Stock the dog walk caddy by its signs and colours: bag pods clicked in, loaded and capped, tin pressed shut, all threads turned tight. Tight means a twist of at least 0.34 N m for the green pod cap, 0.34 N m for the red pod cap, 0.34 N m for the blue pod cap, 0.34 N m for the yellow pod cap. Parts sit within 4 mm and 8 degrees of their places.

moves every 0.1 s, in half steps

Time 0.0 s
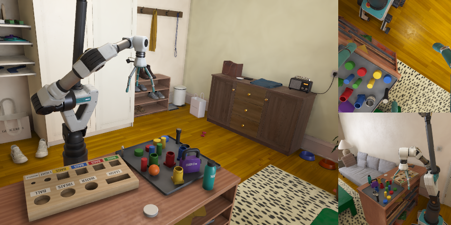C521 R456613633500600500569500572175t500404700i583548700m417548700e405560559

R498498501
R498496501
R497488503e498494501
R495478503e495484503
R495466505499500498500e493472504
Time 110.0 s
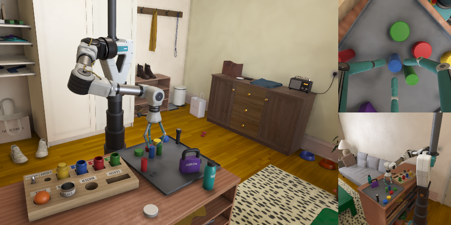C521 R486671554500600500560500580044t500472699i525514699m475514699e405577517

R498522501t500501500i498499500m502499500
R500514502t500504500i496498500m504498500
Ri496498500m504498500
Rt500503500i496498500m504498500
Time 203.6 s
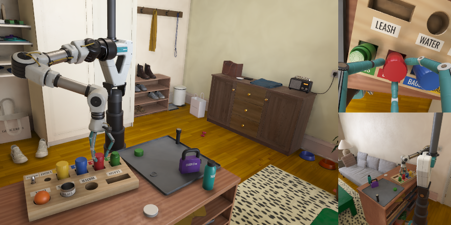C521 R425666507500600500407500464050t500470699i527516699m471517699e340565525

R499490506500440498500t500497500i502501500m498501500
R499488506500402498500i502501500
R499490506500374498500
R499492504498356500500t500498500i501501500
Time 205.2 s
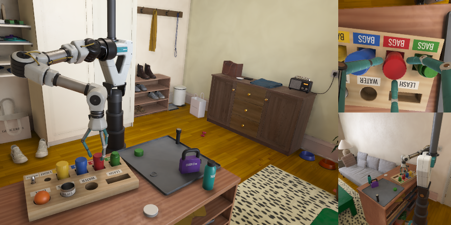C521 R424665507500600501596500526057t500465700i531518699m470517699e339565526

R501498502498342500500
R502496500500344498500
R501496502500344500500
R500498502500344500500
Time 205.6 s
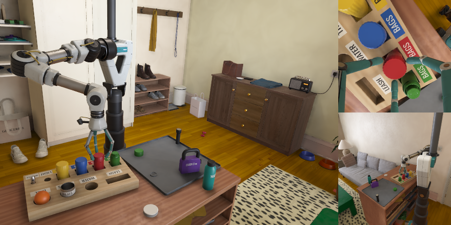C521 R425665507500600500551500586057t500465700i531518699m470517699e339564526

R501498502500344500500
R501498502500344500500
R501498502500344500500
R501500504500344498500
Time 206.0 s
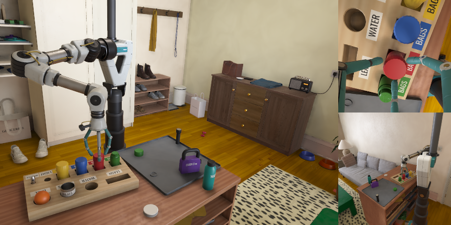C521 R425665507500600501467499595057t500465700i531518699m470517699e340564525

R501502504500346498500t500503500i498499501m502499501
R501504504499362498500t500506500i497498501m504498501
R499504504498386500500i496498500m504497500
R499502504498426500500t500506500i495497500m505497500
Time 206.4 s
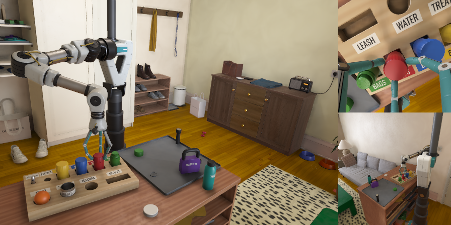C521 R425666507500600500406500534051t500470700i529517700m472516700e340564526

R499500504500460500500t500501499i499499499m502499499
Rt500507498i491494498m512496497
R500500502500500500500t500514496i482489495m520492494
R500502502500528500500t500519495i476485493m526489492
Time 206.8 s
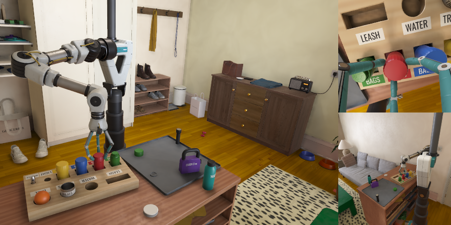C521 R425666507500600500402500517047t500472699i527516699m473514699e340565525

R500504502500560500500t500517495
R498504501500598500500
R498504501500628500500i476488493
R498504501500646500500
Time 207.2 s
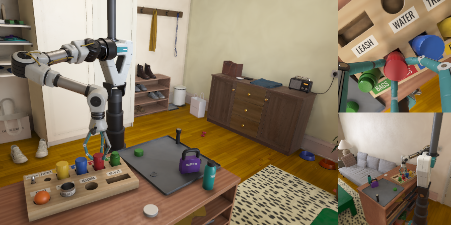C521 R425667507500600500418500558046t500473698i528515699m474514699e340565526

R498504501500656500500
R497504503502658500500
R497504505502658500500e498494500
R497504505502658500500
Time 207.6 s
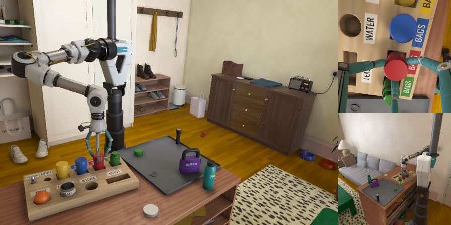C521 R425667506500600500490500600046t500473698i528515699m474514699e340565526

R497504505500658500500
R498504508500658500500t500516496i475489493
R498504508500658500500
R500504508502658500500
